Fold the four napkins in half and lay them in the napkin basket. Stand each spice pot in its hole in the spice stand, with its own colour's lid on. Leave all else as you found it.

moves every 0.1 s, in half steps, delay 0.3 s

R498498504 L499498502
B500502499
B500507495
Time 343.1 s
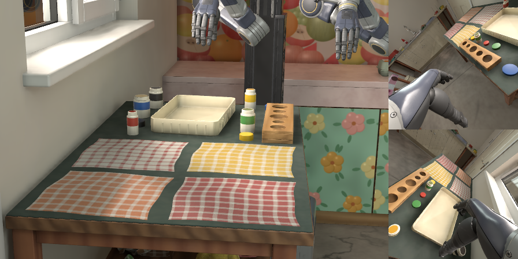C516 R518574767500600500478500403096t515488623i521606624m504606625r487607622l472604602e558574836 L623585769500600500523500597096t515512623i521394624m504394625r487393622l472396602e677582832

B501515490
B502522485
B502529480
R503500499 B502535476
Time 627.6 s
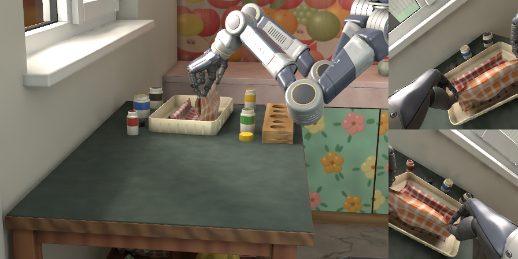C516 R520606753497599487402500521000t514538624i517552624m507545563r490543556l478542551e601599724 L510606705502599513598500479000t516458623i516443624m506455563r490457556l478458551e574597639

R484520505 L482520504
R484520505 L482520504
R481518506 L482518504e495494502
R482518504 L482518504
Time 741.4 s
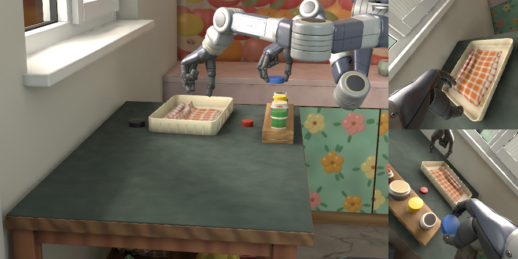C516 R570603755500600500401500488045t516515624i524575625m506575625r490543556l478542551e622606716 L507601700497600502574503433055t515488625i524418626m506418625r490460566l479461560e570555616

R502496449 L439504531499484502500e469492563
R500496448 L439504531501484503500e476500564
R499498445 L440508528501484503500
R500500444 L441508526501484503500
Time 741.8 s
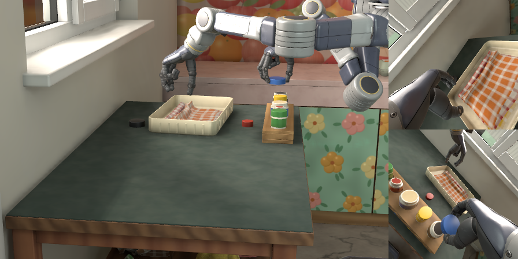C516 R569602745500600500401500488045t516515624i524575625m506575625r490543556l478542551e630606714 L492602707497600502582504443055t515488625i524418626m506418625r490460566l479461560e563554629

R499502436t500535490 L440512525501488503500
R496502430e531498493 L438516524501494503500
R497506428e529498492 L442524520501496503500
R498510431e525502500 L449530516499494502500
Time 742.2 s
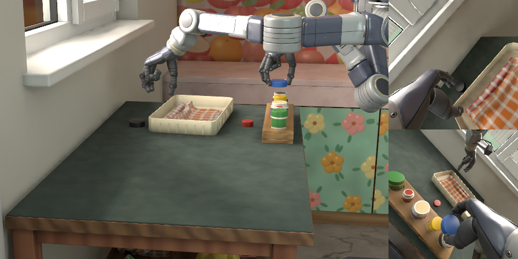C516 R569602733500600500401500488045t516515624i524575625m506575625r490543556l478542551e639607713 L478604714496600502588505453055t515488625i524418626m506418625r490460566l479461560e558555643

R500512448e518504505 L462534512
R501514469e512506506 L480536508
R502512483 L490532502
R503508490 L496522500
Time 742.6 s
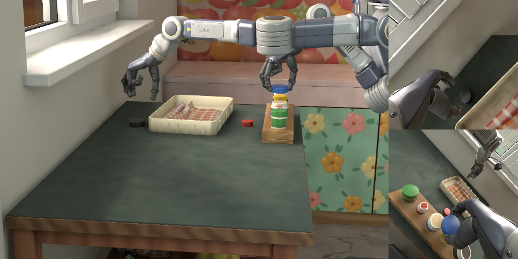C516 R567604717500600500401500489045t514515624i524575625m506576625r490543556l478542551e645607713 L465609718495600502590505457055t515488625i524418626m506418625r490460566l479461560e556558662

R502504496t504535491 L500512500
hold
R502500501
hold
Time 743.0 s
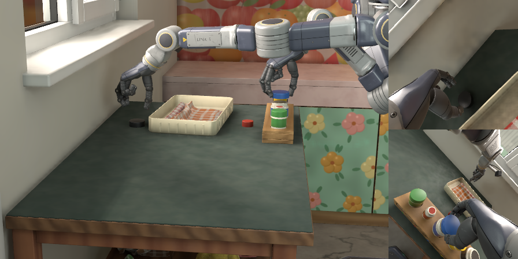C516 R567606712500600500401500489045t513515624i524575625m506576625r490543556l478542551e648609714 L461616719495600501591505458055t515488625i524418626m506418625r490460566l479461560e557561671

hold
hold
L506496501
hold
hold
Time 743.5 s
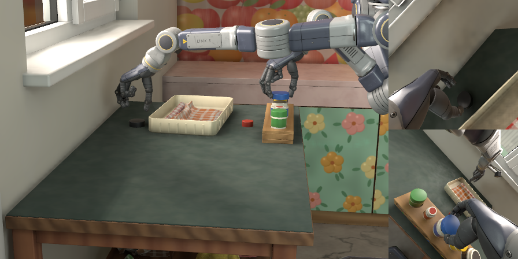C516 R567607712500600500401500488045t514515624i524575625m506575625r490543556l478542551e648609714 L461617719495600501590505458055t515488625i524418626m506418625r490460566l479461560e557562672

hold
R503500499 L505500498
R504502497500498500500 L505504498503498499500
L504508497
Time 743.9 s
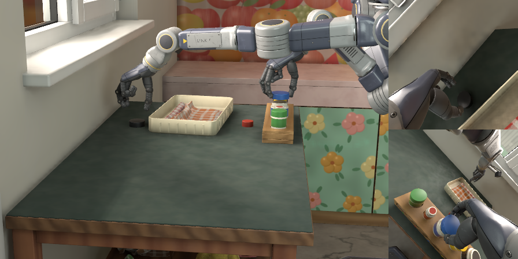C516 R567607712500600500401500488045t514515624i524575625m506575625r490543556l478542551e648609714 L461617719495600501590506458055t515488625i524418626m506418625r490460566l479461560e557562671

R503502499 L504510500
R502504501 L504510502
R502504501 L504508500
R502504501 L504508500
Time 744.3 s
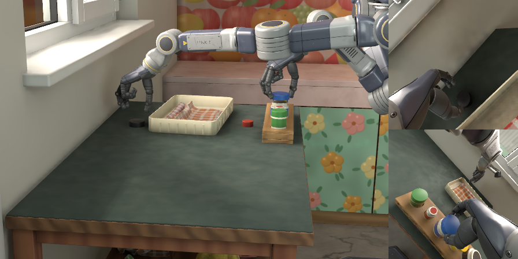C516 R567607711500600500401500488045t514515624i524575625m506575625r490543556l478542551e648609715 L461618718495600503591505459055t515488625i524418626m506418625r490460566l479461560e557562670

R502504501 L504510500
R502504501 L504510500
R504504502 L504510500
R504504502 L504508500
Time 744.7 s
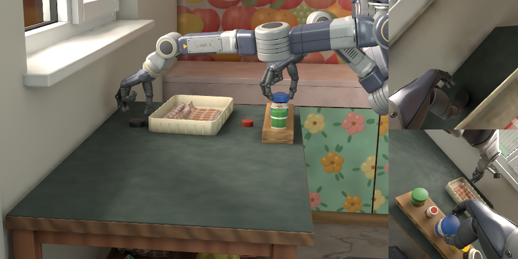C516 R567608711500600500401500488045t514515624i524575625m506575625r490543556l478542551e648610715 L461621718495600503591506459055t515488625i524418626m506418625r490460566l479461560e557564671

R502504501 L504508500
R502504501 L504508502
R502504501 L504510502
R502506501 L504510500
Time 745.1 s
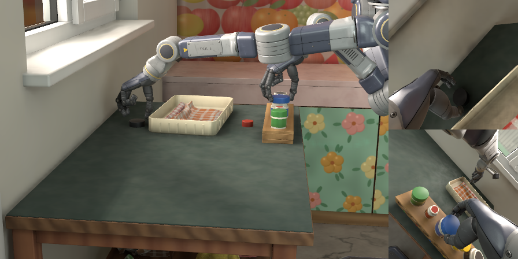C516 R568609711500600500401500488045t514515624i524575625m506575625r490543556l478542551e649611717 L462623718495600503591505459055t515488625i524418626m506418625r490460566l479461560e557565672

R502506501 L504510500
R502504501e493510514 L504508500
R502504501e488514519 L504508500
R502504501e493512514 L504508500
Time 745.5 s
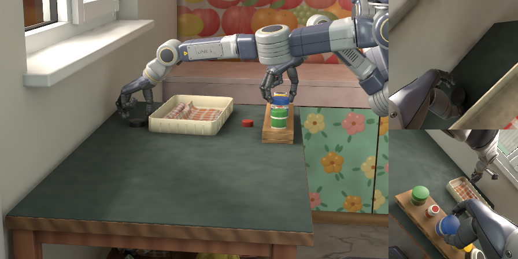C516 R567611711500600500401500488045t515515624i524575625m506575625r490543556l478542551e649612718 L461626719495600503591506459055t515488625i524418626m506418625r490460566l479461560e558566674

R503504499 L506506501
R503504499 L505502498
R502504501 L505502498
R502502501
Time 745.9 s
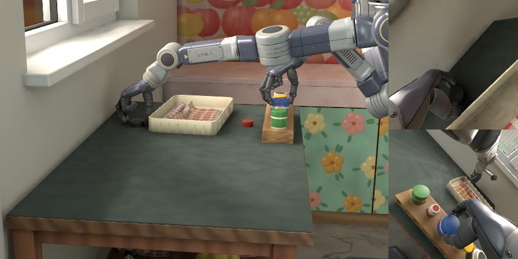C516 R567612711500600500401500488045t515515624i524575625m506575625r490543556l478542551e648614721 L462628719495600503591505459055t515488625i524418626m506418625r490460566l479461560e558567676

R502502501
hold
R502502501
hold
hold
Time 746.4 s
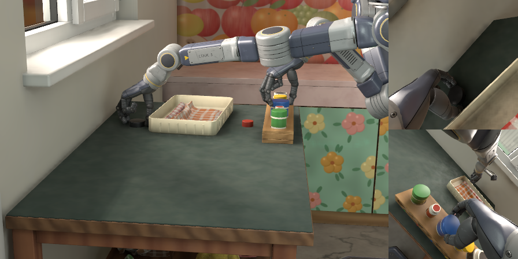C516 R567612711500600500401500488045t515515624i524575625m506575625r490543556l478542551e648614722 L462629719495600503591506459055t515488625i524418626m506418625r490460566l479461560e558567675

hold
R502504501
R502506501
R502508501 Lt501501499
R502510501
hold
R504512502 Lt500501500
hold
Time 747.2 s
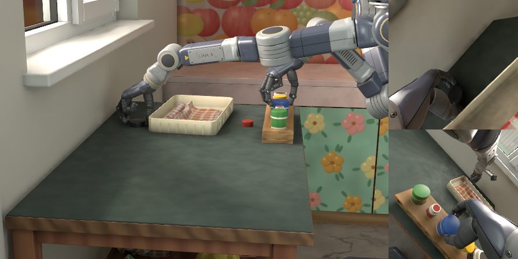C516 R567613711499600500401499488045t514515624i524575625m506575625r490543556l478542551e648615722 L462629719495600503591506459055t515488624i524418626m506418625r490460566l479461560e558567675

L503498499t500500501
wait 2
R502506501
R502500501
Lt499499500
hold
